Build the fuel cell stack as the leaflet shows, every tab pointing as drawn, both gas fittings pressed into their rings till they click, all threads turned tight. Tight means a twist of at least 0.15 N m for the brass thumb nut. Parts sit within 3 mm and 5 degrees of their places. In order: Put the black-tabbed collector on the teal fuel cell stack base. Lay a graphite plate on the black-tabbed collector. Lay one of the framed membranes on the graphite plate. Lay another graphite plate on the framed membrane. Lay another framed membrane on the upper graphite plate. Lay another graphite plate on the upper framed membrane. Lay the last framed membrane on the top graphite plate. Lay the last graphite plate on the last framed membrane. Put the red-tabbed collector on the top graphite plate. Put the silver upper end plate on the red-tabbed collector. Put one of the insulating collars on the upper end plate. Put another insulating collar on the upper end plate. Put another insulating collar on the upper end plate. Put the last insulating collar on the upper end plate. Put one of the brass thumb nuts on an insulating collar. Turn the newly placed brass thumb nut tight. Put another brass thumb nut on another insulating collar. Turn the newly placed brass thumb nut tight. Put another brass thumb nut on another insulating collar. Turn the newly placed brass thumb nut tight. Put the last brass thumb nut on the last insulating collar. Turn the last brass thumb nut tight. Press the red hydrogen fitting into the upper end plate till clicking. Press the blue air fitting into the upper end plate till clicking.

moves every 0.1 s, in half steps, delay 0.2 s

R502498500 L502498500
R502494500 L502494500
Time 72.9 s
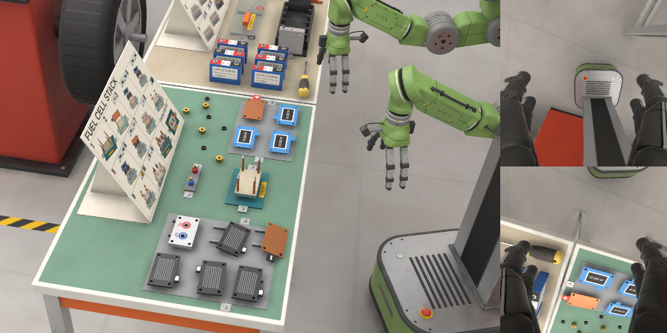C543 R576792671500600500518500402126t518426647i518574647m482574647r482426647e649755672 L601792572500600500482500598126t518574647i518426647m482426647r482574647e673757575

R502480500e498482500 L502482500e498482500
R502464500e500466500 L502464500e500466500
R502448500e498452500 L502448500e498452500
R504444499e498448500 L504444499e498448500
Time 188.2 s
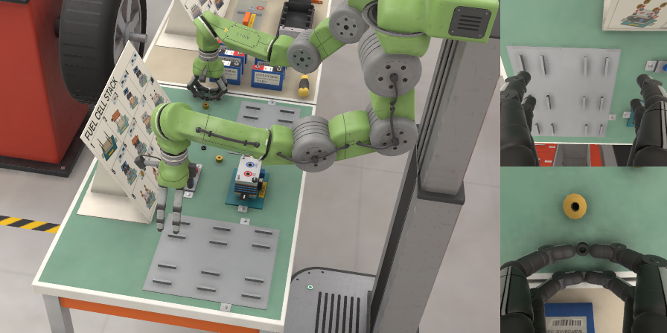C543 R484825681500600500401500516014t518484631i518514631m482507631r482493631e554759649 L470793532500600500516500599126t518574647i518426647m482426647r482574646e546743532

Rt500508497i500490496m500492495r500508495
Rt500508496i500489494m500490494r500510494
Ri500490495m500491495r500509495
Rt500507497i500489495
hold
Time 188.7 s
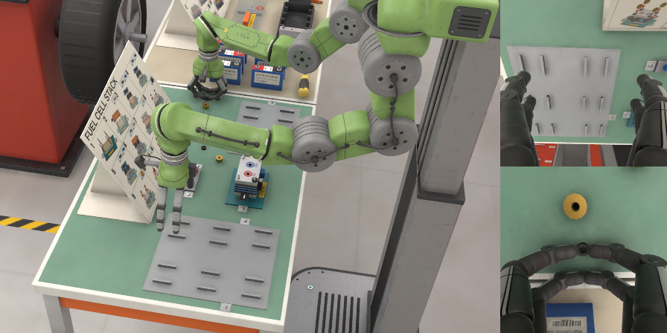C543 R484825681500600500401500516009t518487630i518513630m482506629r482494629e554759649 L470793532500600500516500599126t518574647i518426647m482426647r482574646e546743532

hold
R502486500
R502468500
R502440500
R502420498
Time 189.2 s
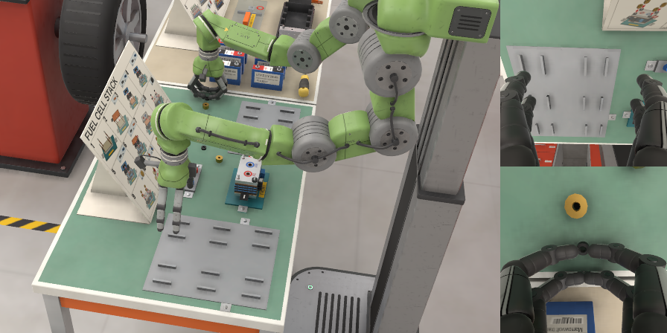C543 R484821681500600500401500516009t518487631i518512630m482506629r482494630e554759648 L470793532500600500516500599126t518574647i518426647m482426647r482574646e546743532

R502408498
R501406496
R505418479498496500500
R512434456498488498500
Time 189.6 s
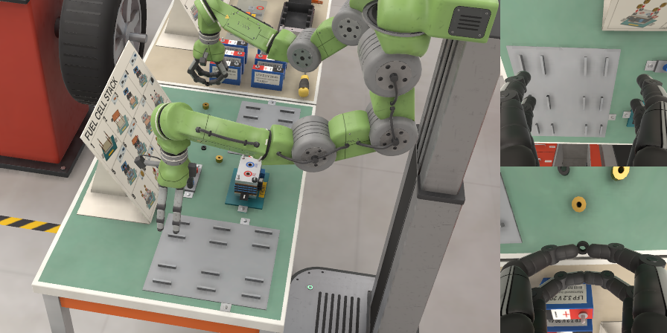C543 R484803681499600500401499516009t518487631i518512630m482506630r482494630e553757649 L470793532500600500516500599126t518574647i518426647m482426647r482574646e546743532

R522462424500480498500
R527484401500474498500
R531500387500472498500
R531500385500470498500
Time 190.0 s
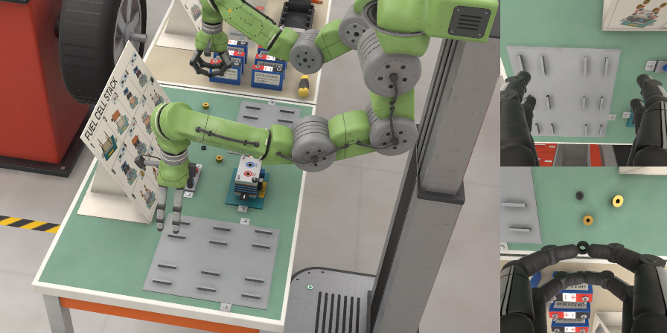C543 R488796665499600500400499502009t518487631i518512630m482506630r482494630e557758643 L470793532500600500516500599126t518574647i518426647m482426647r482574646e546743532

R533500386500470498500
R533500386498470498500
R531502387498470498500
R531502387498470500500
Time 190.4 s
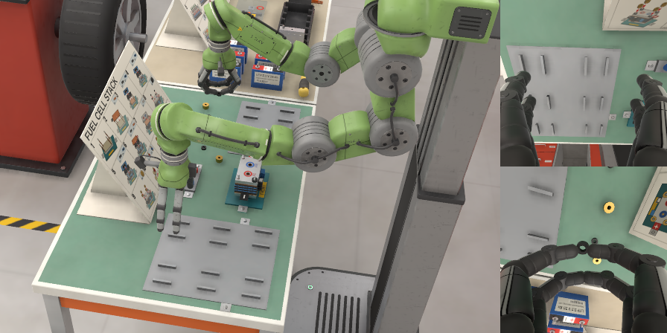C543 R494796642500600500402500481009t518487631i518512630m482506630r482494630e565761634 L470793532500600500516500599126t518574647i518426647m482426647r482574646e546743532

R533502386498470500500
R533500388498472498500
R531500389498472498500
R531500389498470500500
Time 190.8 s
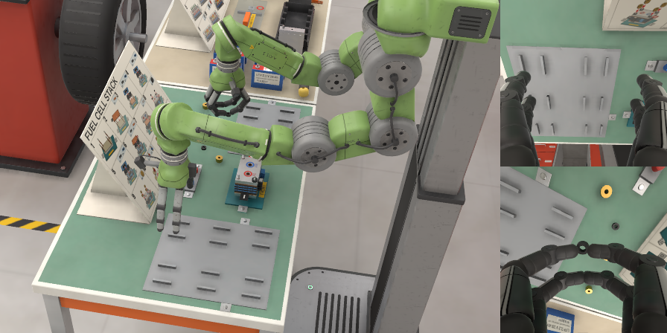C543 R499797622500600500407500464009t518487631i518512631m482506630r482494630e571762628 L470793532500600500516500599126t518574647i518426647m482426647r482574646e546743532

R530502395498472500500
R527502405498476498500
R520500429498482498500
R514498454498488500500
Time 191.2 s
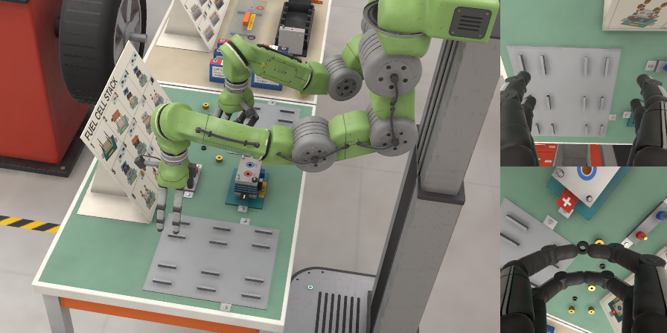C543 R505797599500600500416500446009t518487631i518512631m482506630r482494630e573763623 L470793532500600500516500599126t518574647i518426647m482426647r482574646e546743532

R509498479498494500500
R505498493
hold
hold
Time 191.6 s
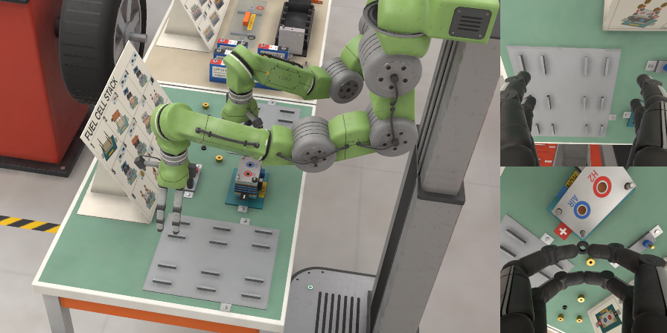C543 R507797594500600500418500442009t518487631i518512631m482506630r482494630e573763621 L470793531500600500516500599126t518574647i518426647m482426647r482574646e546743532

hold
hold
R502500502
R503500504
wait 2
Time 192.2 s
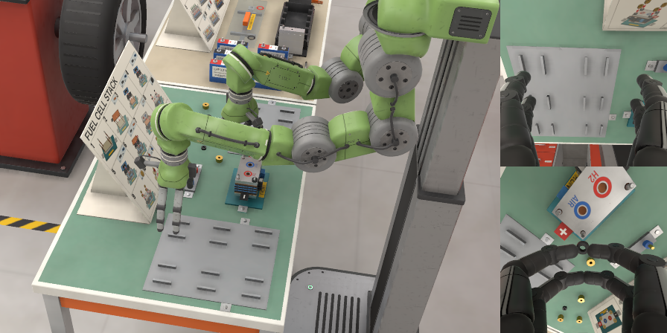C543 R506797594500600499418500442009t518487631i518512631m482506630r482494630e573763621 L470793532500600500516500599126t518574647i518426647m482426647r482574646e546743532

hold
R504508497
R505518493502500502500
R507522493
R505522493e504506501
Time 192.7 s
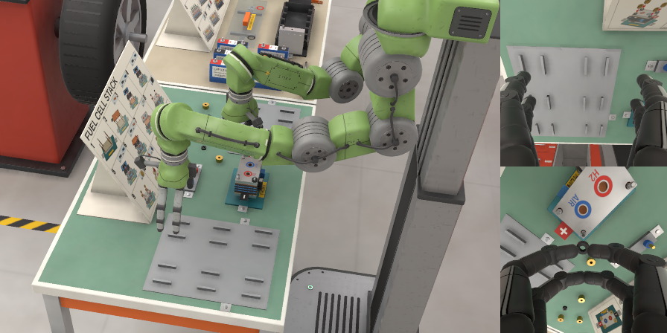C543 R507799594500600500418500442009t518487631i518512631m482506630r482494630e574764621 L470793532500600500516500599126t518574647i518426647m482426647r482574646e546743532

R505522495e504504501
R504520499e504502501
R504516501
R502514502t500505496i500492496m500493496r500507496
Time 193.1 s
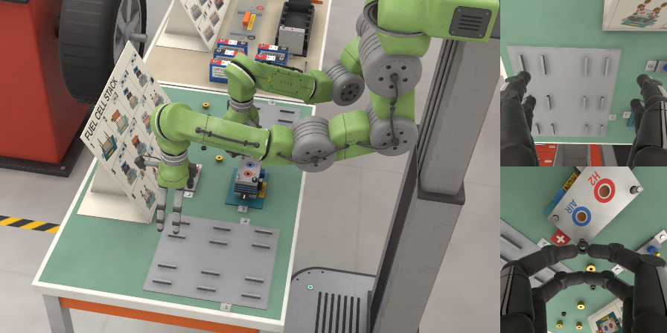C543 R507803593500600501418500442009t518487631i518512631m482506630r482494630e575765621 L470793532500600500516500599126t518574647i518426647m482426647r482574646e546743532

Rt500502499i500497499m500497499r500503499
Rt500499500i500501500m500501500r500499500
Ri500501500
Rt500497501i500502500m500502500r500498500
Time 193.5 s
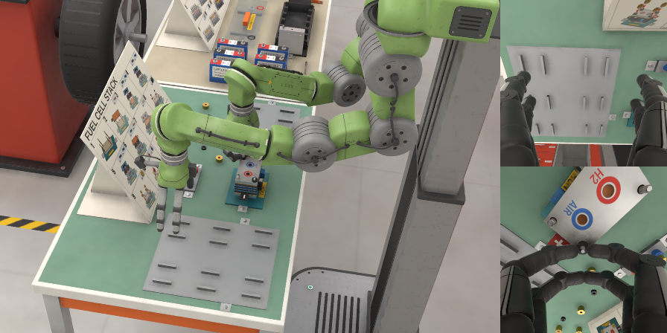C543 R507806593500600501418500442009t518487631i518512631m482506630r482494630e576766622 L470793532500600500516500599126t518574647i518426647m482426647r482574646e546743532

Rt500497500i500503500m500502500r500498500
Rt500494500i500506500m500507500r500493500
Rt500497500m500509500r500491500
Ri500503500r500492501
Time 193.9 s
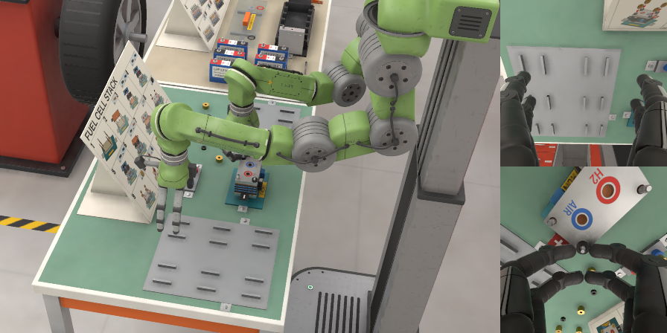C543 R507806593500600500418500442016t518483631i518515631m482510630r482490630e576766622 L470793532500600500516500599126t518574647i518426647m482426647r482574646e546743532

hold
Rm500502501
hold
Rr500499500
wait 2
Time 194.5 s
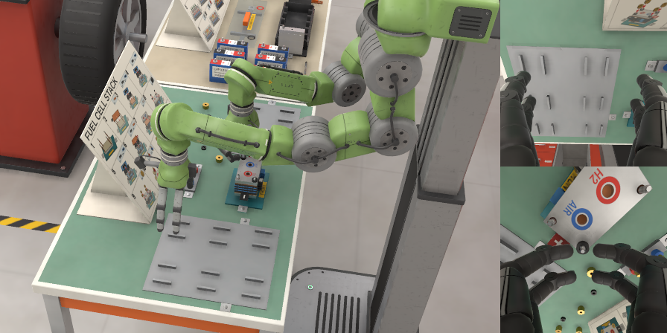C543 R507806593500600500418500442021t518482631i518518631m482517631r482482631e576766622 L470793532500600500516500599126t518574647i518426647m482426647r482574646e546743532

R502486502
R501470504498496498500t500499500i500501500m500502500r500498500
R495454519498482498500
R485450538500462500500
R473466566502434500500
R466490590500412500500
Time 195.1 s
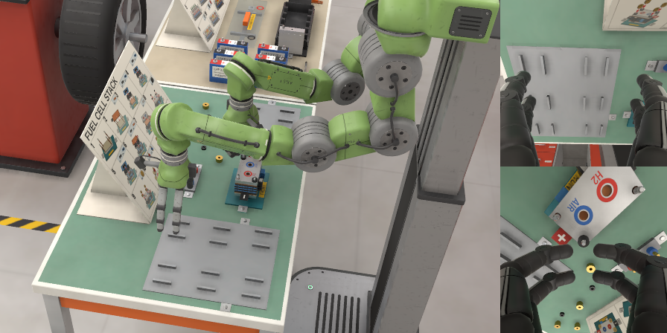C543 R506798597500600500426500432022t518481631i518519631m482519631r482480631e574762622 L470793531500600500516500599126t518574647i518426647m482426647r482574646e546743532

R460510602500400500500
R458524603500398500500
R458534603502396502500
R460544602502396502500
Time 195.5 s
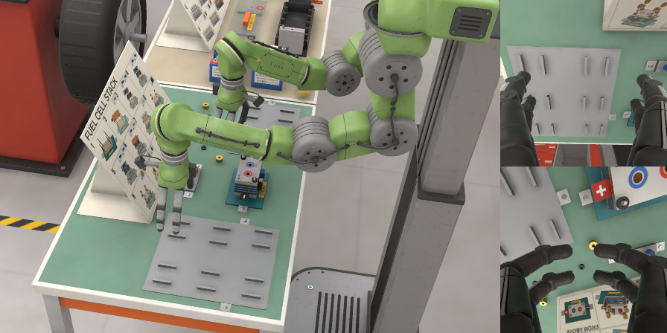C543 R498799616501600499483499401022t518481631i518519631m482519631r482480631e570758626 L470793532500600500516500599126t518574647i518426647m482426647r482574646e546743532

R459548601500396502500
R459546601500398502500
R463544594501404504500
R465538586501416504500
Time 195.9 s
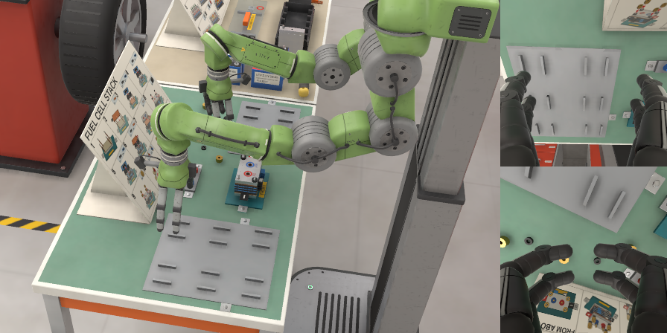C543 R490807634501600499545499411022t518481631i518519631m482519631r482480631e565757632 L470793532500600500516500599126t518574647i518426647m482426647r482574646e546743532

R476530562501438504500
R485518538502460502500
R494510517502480502500
hold
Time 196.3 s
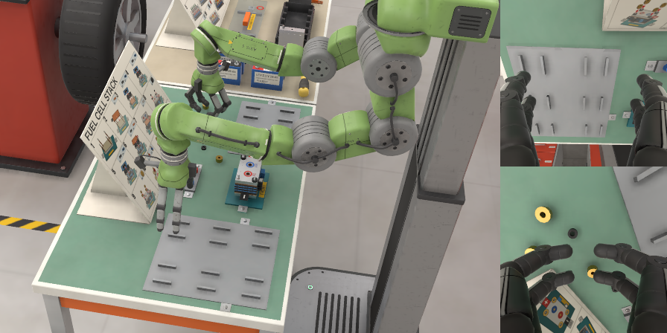C543 R484814649501600499584499446022t518481631i518519631m482519631r482480631e559756636 L470793532500600500516500599126t518574647i518426647m482426647r482574646e546743532

hold
hold
hold
hold
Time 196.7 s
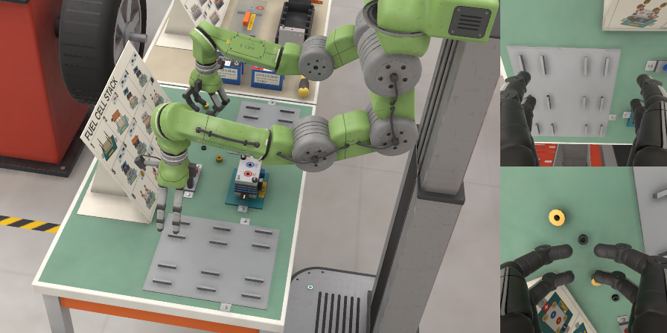C543 R483815651500600500587500450022t518481631i518519631m482519631r482480631e559756636 L470793532500600500516500599126t518574647i518426647m482426647r482574646e546743532

hold
R502498498
hold
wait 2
R502510500
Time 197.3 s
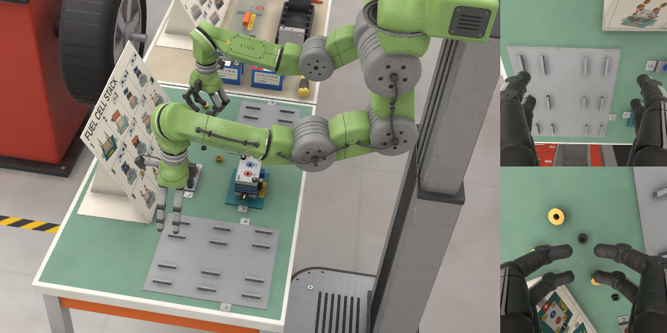C543 R483815650500600500587500450022t518481631i518519631m482519631r482480631e559756636 L470793532500600500516500599126t518574647i518426647m482426647r482574646e546743532

R500522500
R500534500
R500536500
R502534498
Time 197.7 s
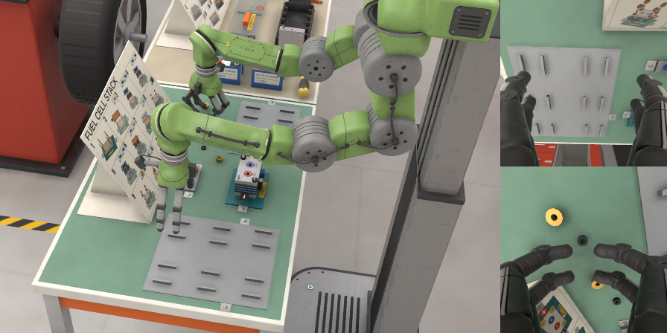C543 R483819650501600500587500450022t518481631i518519631m482519631r482480631e559757636 L470793532500600500516500599126t518574647i518426647m482426647r482574646e546743532

R502526500
R504514499
hold
hold
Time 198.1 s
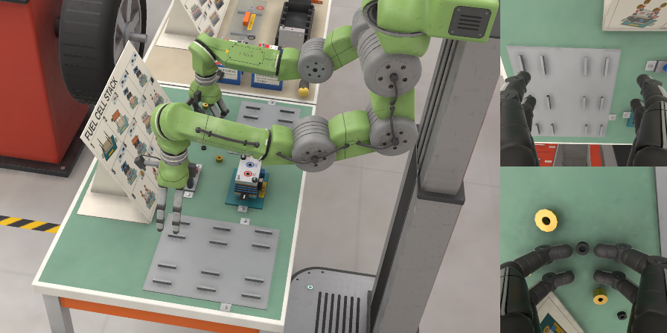C543 R483825650500600500587500450022t518481631i518519631m482519631r482480631e559758636 L470793532500600500516500599126t518574647i518426647m482426647r482574646e546743532

Rt500503500i500497500m500497500r500503500
Rt500506500i500495500m500495500r500505500
Ri500495500m500495500r500505500
Ri500495500m500495500r500505500
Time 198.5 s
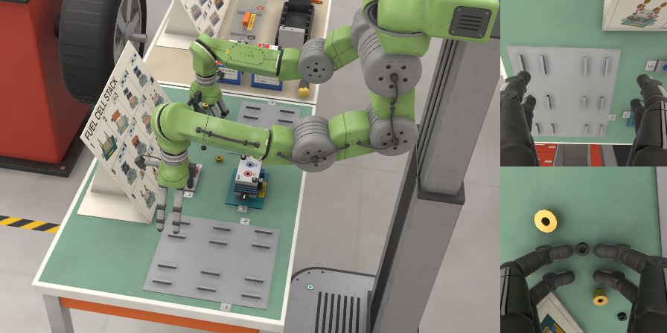C543 R483825650500600500587500450015t518485631i518516631m482516631r482484631e559758636 L470793532500600500516500599126t518574647i518426647m482426647r482574646e546743532

Rt500502500i500495500m500495500r500505500
Rt500498500i500500499m500495500r500505500
Ri500501500m500495500r500505500
Rm500495500r500505500
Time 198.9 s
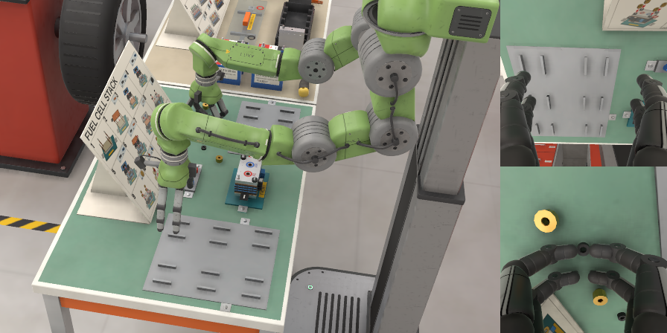C543 R483825650500600500587500450011t518486631i518514631m482511631r482489631e559758636 L470793532500600500516500599126t518574647i518426647m482426647r482574646e546743532

Rm500495500r500505500
Rt500501500i500499500m500499500r500501500
Rt500505498i500494497m500496497r500504497
Rt500508497i500490495m500492495r500508495
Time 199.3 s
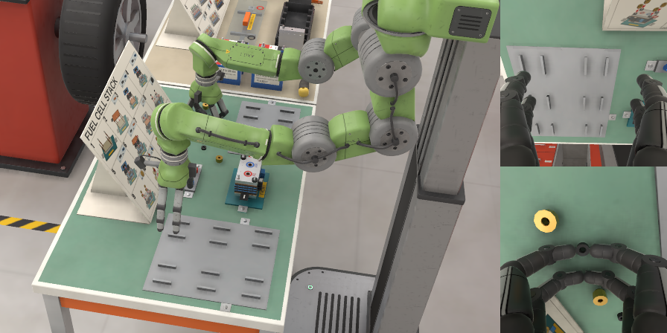C543 R483825650500600500587500450014t518485631i518514631m482507631r482493631e559758636 L470793532500600500516500599126t518574647i518426647m482426647r482574646e546743532

Rt500508496i500489494m500490494r500510494
Ri500490495r500509495
R502500500i500489495
hold
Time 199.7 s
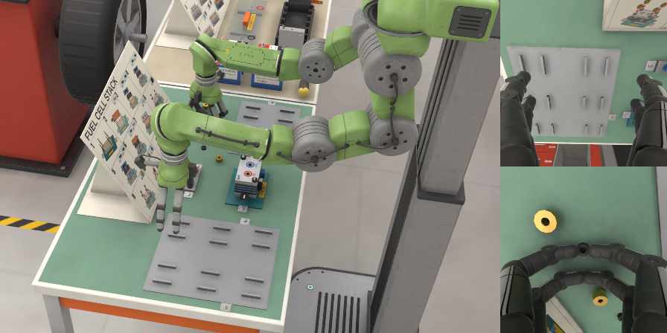C543 R483825650500600500587500450009t518487630i518513630m482506630r482494629e559758636 L470793532500600500516500599126t518574647i518426647m482426647r482574646e546743532

hold
R502486500
R502470498
R508446487500500502500
R520432467
R534434439
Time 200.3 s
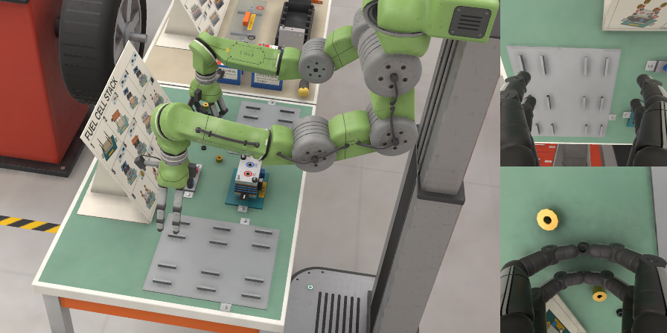C543 R483821650500600500587500450009t518487630i518512630m482506630r482494630e560757636 L470793532500600500516500599126t518574647i518426647m482426647r482574646e546743532

R545444415500502500500
R551452402500504498500
R551452400498504498500
R551454400498504498500
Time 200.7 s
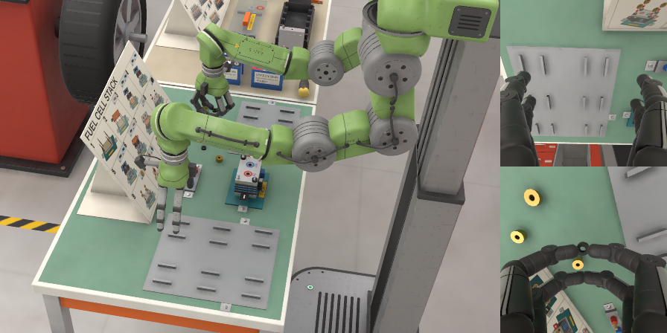C543 R490808637499600501586502449009t518487630i518512630m482506630r482494630e568757631 L470793532500600500516500599126t518574647i518426647m482426647r482574646e546743532

R551456400
R553466398500504498500
R554476398
R556488395498504498500
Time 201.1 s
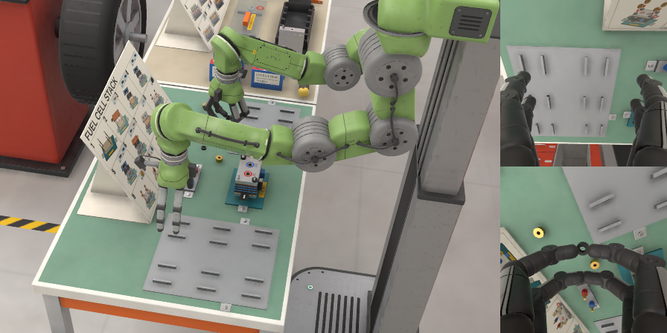C543 R501799614499600501585502447009t518487630i518512630m482506630r482494630e575757626 L470793532500600500516500599126t518574647i518426647m482426647r482574646e546743532

R556496395498504498500
R553500398498504498500
R550500406
R537500428498502498500
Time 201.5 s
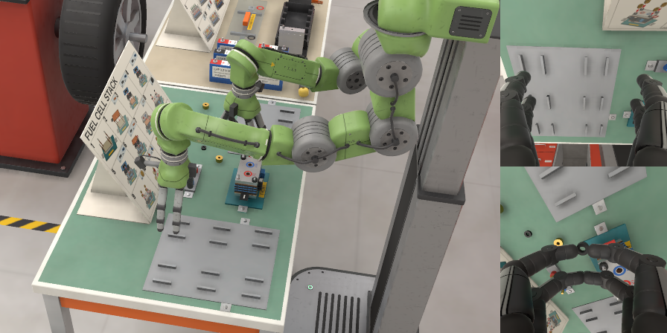C543 R511797595499600501583501445009t518487630i518512630m482506630r482494630e580757623 L470793532500600500516500599126t518574647i518426647m482426647r482574646e546743532

R524500454
R513500478
hold
hold
